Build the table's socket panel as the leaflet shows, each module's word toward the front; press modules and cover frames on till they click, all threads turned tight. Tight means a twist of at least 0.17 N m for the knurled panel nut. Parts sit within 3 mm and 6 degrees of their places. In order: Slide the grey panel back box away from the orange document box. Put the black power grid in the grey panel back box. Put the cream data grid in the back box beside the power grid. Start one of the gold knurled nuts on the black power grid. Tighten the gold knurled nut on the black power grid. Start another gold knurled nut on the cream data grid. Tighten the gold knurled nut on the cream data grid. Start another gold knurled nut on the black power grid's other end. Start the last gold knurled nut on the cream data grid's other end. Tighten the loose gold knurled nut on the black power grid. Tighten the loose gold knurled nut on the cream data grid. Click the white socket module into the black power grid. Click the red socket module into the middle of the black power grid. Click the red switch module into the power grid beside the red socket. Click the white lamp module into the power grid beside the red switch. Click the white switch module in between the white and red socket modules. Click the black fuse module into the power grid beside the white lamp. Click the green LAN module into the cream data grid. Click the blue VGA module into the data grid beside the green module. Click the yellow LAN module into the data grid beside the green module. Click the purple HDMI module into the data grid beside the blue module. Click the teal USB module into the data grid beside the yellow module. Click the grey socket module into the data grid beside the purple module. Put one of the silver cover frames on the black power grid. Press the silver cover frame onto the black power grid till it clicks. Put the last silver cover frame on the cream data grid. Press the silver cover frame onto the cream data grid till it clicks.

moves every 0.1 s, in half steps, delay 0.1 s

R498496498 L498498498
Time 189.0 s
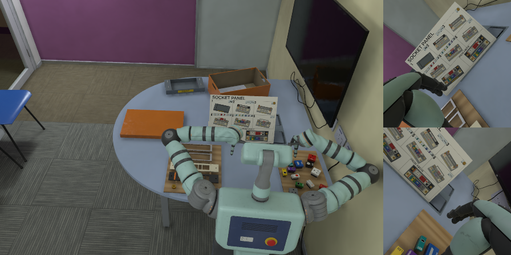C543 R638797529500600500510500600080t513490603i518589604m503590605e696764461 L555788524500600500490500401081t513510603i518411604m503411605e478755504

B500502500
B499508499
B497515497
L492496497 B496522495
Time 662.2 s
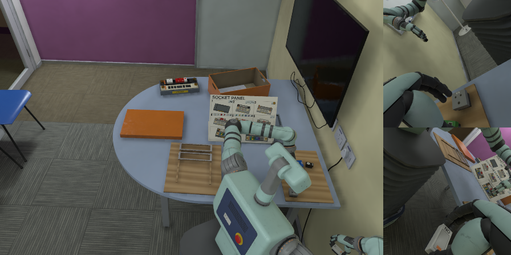C543 R663824405500600500444500583037t512513605i520563605m505563605e653797322 L635825515500600500465500594051t513493604i520429605m505428605e559783555

L575512554500452498500
L580514559502448498500
L582514559502446498500
L582514559502446498500
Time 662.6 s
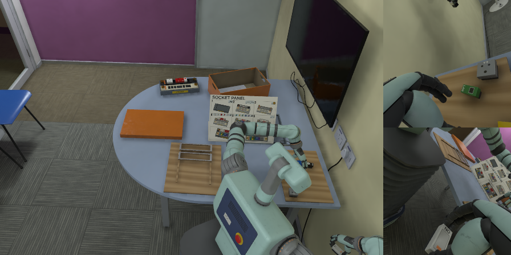C543 R663824405500600500444500583037t512513605i520563605m505563605e653797322 L652828527499600499434500575051t513493604i520429605m505428605e566786554

L584514561502446498500
L582514559502448498500
L571516552502454498500
L558520544504460498500
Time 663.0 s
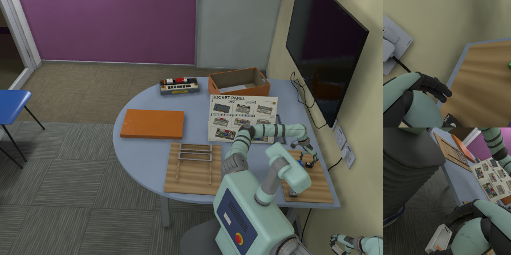C543 R663824405500600500444500583037t512513605i520563605m505563605e653797322 L670832540498600499411499545051t513493604i520429605m505428605e577789550

L539526530504472498500
L522528516502484496500
L509518507
L502502500502498498500
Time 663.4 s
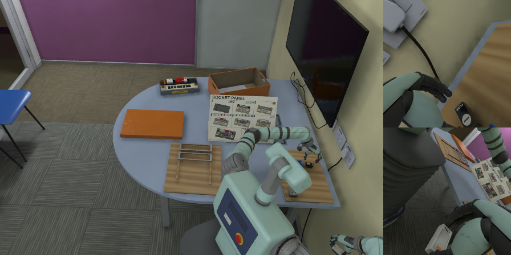C543 R663824405500600500444500583037t512513605i520563605m505563605e653797322 L678838546499600499404499528052t513493604i520429605m505428605e584792547

L498496500
hold
L498498498
L498510498
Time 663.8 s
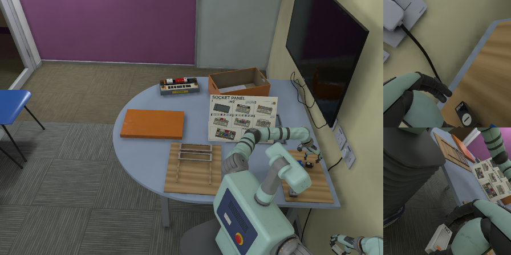C543 R663824405500600500444500583037t512513605i520563605m505563605e653797322 L679839546499600500404499528052t513493604i520429605m505428605e584792547

L498520498500498500500
Rt505537486 L498524500
L498524500
L498520498
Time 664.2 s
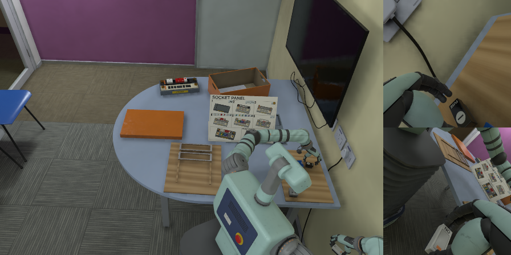C543 R663824405500600500444500583037t512513605i520563605m505563605e653797322 L679844546499600500404499527052t513493604i520429605m505428605e585794546

L498516498
L498508500
hold
hold
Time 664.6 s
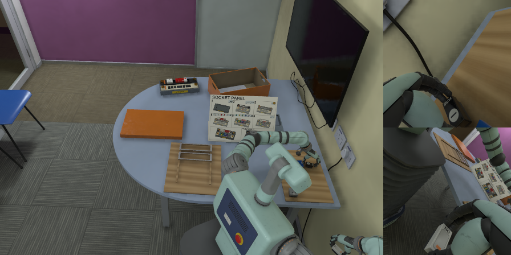C543 R663824405500600500444500583037t513513604i520564605m505563605e653797322 L679847546499600500404499527051t513493604i520429605m505429606e585796545

Lt500497500i500503500m500503500
Lt500495500i500505500m500505500
Lt500495500m500505500
Lt500495500i500505500m500505500
Lt500496500i500505500m500505500
Rt502537486 Lt500501500i500502500m500501500
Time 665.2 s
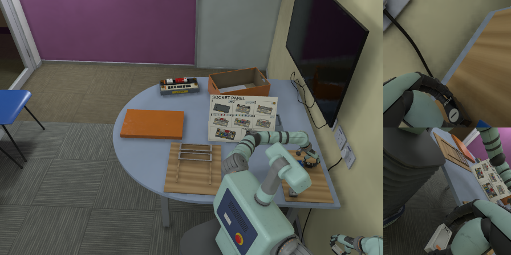C543 R663824405500600500444500583037t513513604i520564605m505563605e653797322 L679847546499600500404499527042t513488605i520434605m505434606e585796545

Lt501487498i500505499m500506498
Lt502472493i499512498m500512496
Lt503462487i498517496m500517494
Li498518496
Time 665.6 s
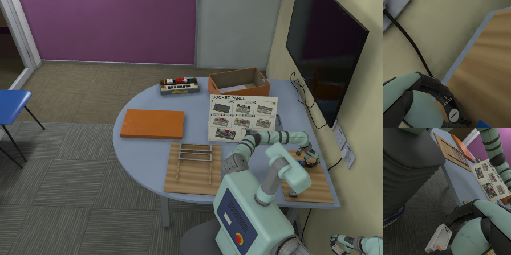C543 R663824405500600500444500583037t512513604i520563605m505563605e653797322 L679847546499600500404499527038t513486604i520435605m505435605e585796545

Lt503463486i498520495m499520493
hold
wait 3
L498476498
L498454498
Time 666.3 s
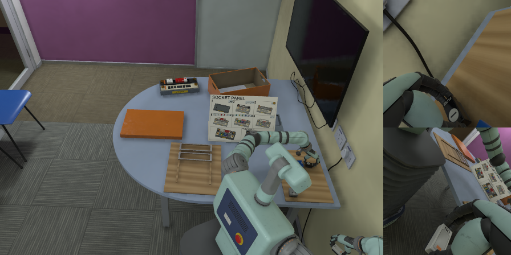C543 R663824405500600500444500583037t512513604i520563605m505563605e653797322 L679847546499600500404499527038t513486604i519435605m505435605e585796545

L496434498
L490424495500502500500e499458512
L477432488500510500500
L462450476500518500500
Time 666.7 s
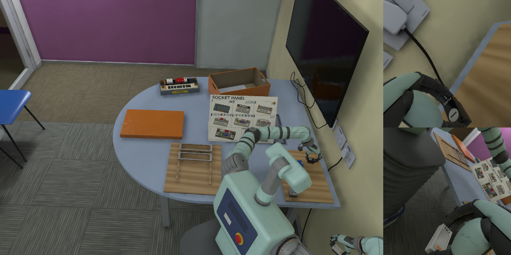C543 R663824405500600500444500583037t512513604i520563605m505563605e653797322 L678835546499600501404499528038t513486604i519435605m505435605e584789547

L442470462498528500500
L425484450498536502500
L417490445498540502500
L415492445498542500500
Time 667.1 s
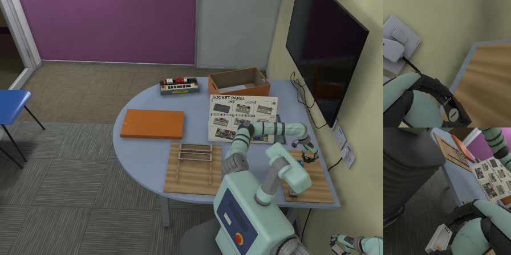C543 R663824405500600500444500583037t512513604i520563605m505563605e653797322 L664827536500600501413499549038t513486604i519435605m505435605e571785553

L413492443498542502500
L413492443498544502500
L415492443498544502500
L415492443498542502500
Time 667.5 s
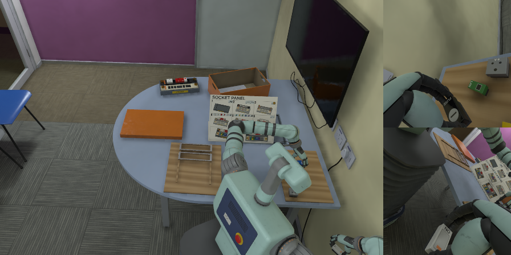C543 R663824405500600500444500583037t512513604i520563605m505563605e653797322 L648826526500600501430500571038t513486604i519435605m505435605e561784555

L415490445498542502500
L415490445498542502500
L421492448498538502500
L430494455498534502500
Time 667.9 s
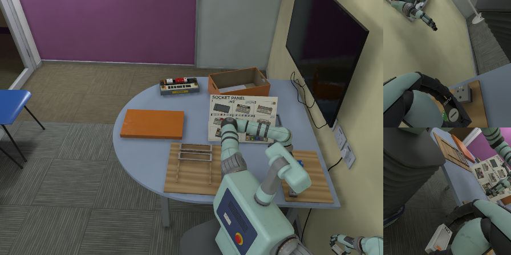C543 R663824405500600500444500583037t512513604i520563605m505563605e653797322 L630824514501600501455500589038t513486604i519435605m505435605e552780556

L447494464498528502500
L462496474500518502500
L479498488500510502500
L492496495
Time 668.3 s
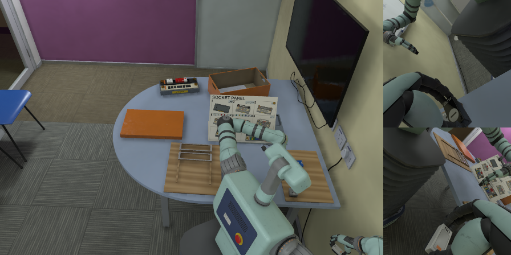C543 R663824405500600500444500583037t512513604i520563605m505563605e653797322 L618824506500600501474499597038t513486604i519435605m505435605e547778556

hold
hold
hold
B497501499
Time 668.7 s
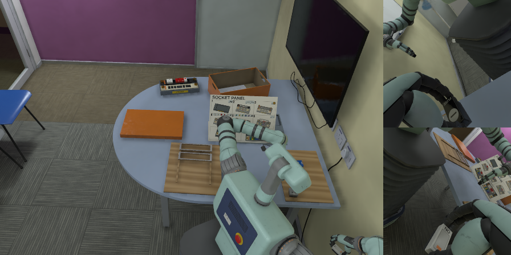C543 R663824405500600500444500583037t512513604i520563605m505563605e653797322 L618823505500600500475500597038t513486604i519435605m505435605e547778556

B492502497
B486504494
B479506492
B473508490
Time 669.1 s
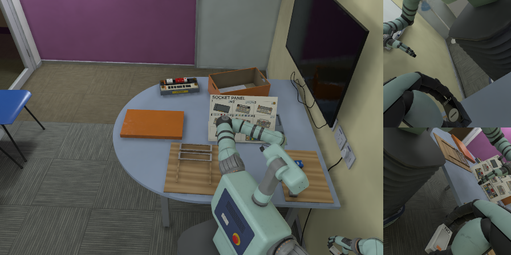C543 R657824402500600500445500583037t512513604i520563605m505563605e645797319 L613824503499600500477500597038t513486604i519435605m505435605e543778555

B468510488
B463511486
B458512484
B454514482
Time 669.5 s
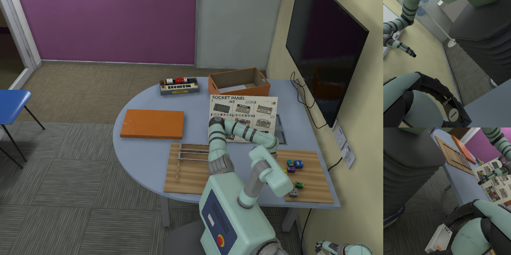C543 R642824397500600500448500585037t512513604i520563605m505563605e630797315 L602823499499600500480500598038t513486604i519435605m505435605e536778554

B449516480
B445517479
L496498502 B442518478
B439519476
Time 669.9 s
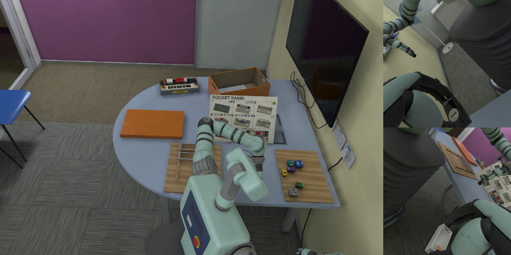C543 R617824389500600500453500588037t512513604i520563605m505563605e601797308 L583823493500600500486500599038t513486604i519435605m505435605e521778552

B436520475
B434520475
B432521474
B431522474
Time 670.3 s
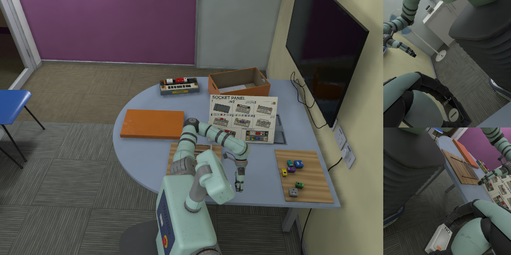C543 R585824381500600500460500592037t512513604i520563605m505563605e564797301 L560824488499600500494500600038t513486604i519435605m505435605e503778550

B431522474
B431521473
B432521473
B432521474
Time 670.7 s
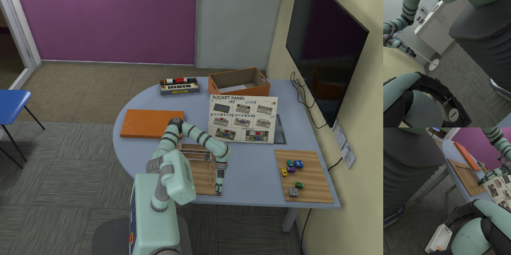C543 R546824374500600500469500595037t512513604i520563605m505563605e513797297 L530823483500600500503500600038t513486604i519435605m505435605e477778551

Rt504537487 B434521475
B436520476
B438519476
B442518477
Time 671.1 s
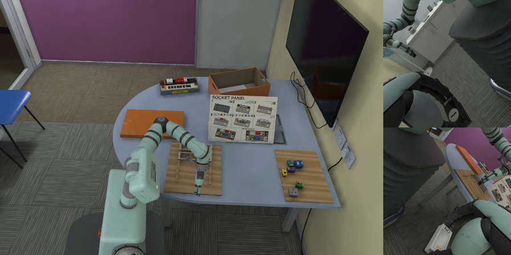C543 R517824372500600500475500597037t512513604i520563605m505563605e484797297 L509823482500600500510500600038t513486604i519435605m505435605e462778553

B446517479
B449515481
B453514482
B458513484
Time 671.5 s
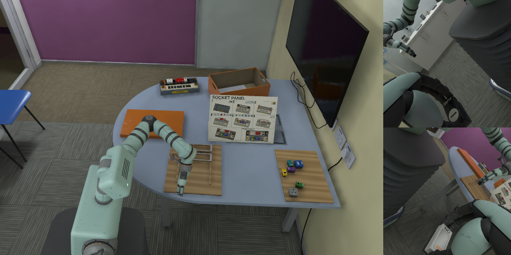C543 R489824372500600500482500598037t512513604i520563605m505563605e451797299 L488824482500600500516500599038t513486604i519435605m505435605e446778555

B463511486
B468509488
B474508490
B480506492
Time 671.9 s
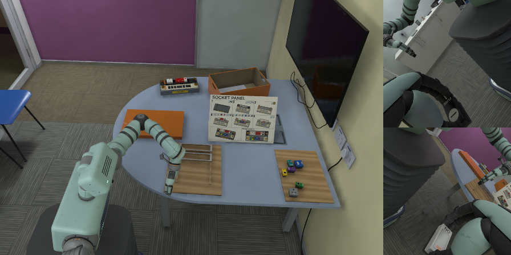C543 R471824372500600500486500599037t512513604i520563605m505563605e428797301 L475823482500600500520500598038t513486604i519435605m505435605e435778558

B486504494
B492503497
B496502499
B497502499
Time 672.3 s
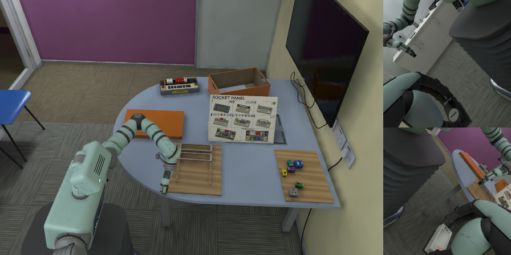C543 R465824373500600500487500599037t512513604i520563605m505563605e419797303 L470823483500600500522500598038t513486604i519435605m505435605e431778559

B494506497
B489511494
B484514492
B480518491
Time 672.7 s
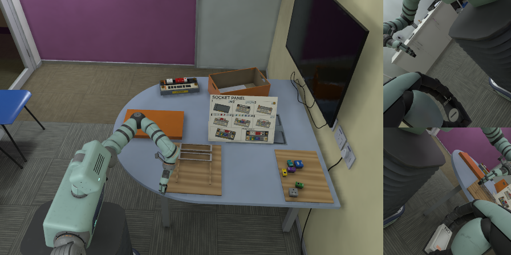C543 R461824375500600501488499599037t512513604i520563605m505563605e415797305 L468824484499600501523499597038t513486604i519435605m505435605e429778562

B476522489
B472526487
B468530485
B465533483
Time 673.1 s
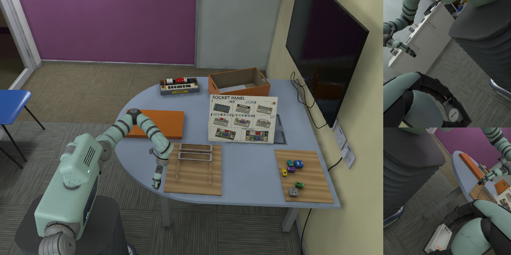C543 R448824383500600500492500600037t512513604i520563605m505563605e400797314 L459824492500600501526500596038t513486604i519435605m505435605e423778569

B462536482
B459538481
B456541479
B454543478
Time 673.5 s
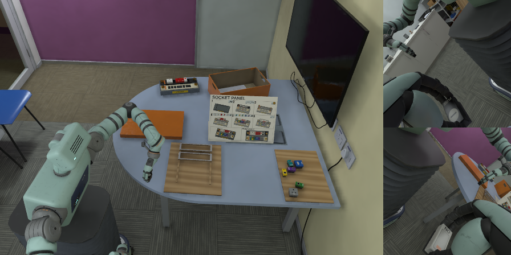C543 R429824396500600500498500600037t512513604i520563605m505563605e378797329 L446824504500600500532500595038t513486604i519435605m505435605e415778583

B452545477
B450547476
B449548476
B448549476
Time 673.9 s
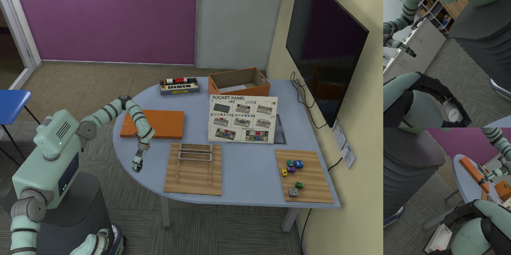C543 R406824413500600500505500600037t512513604i520563605m505563605e351797350 L430823520500600500539500592038t513486604i519435605m505435605e406778601

B447550475
B447550475
B447550475
B448549475
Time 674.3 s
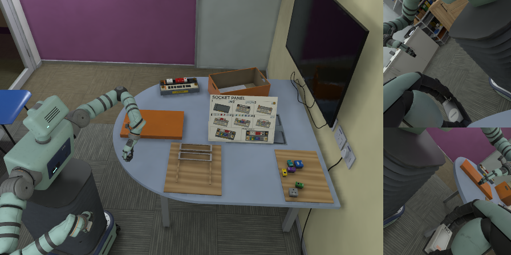C543 R379824437500600500514500599037t512513604i520563605m505563605e316797382 L413823542500600500546500589038t513486604i519435605m505435605e395778626

B449548475
B450547476
B451546477
B453544478
